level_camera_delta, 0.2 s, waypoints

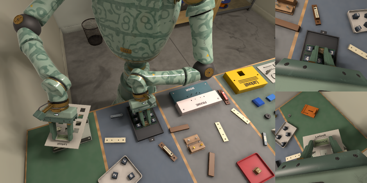R -290 619 213, -6 80 -59, -100 0 10, 52. L 38 703 312, 18 82 -54, -95 0 -32, 19. Base. Camera 738, 0 83 56, 100 0 0

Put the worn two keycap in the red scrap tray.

R500500500500500500490 L500496501500500500493 B500500500
